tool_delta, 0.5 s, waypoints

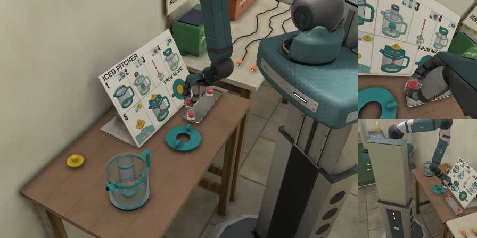R 38 844 1086, -21 97 -8, -38 0 93, 25, tips 15 26 124, 22 65 126, 4 66 125. Base. Camera 974, 0 65 76, 100 0 0

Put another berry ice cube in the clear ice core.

R668380484513501445486t501513497i499490497m500496499 B500500500
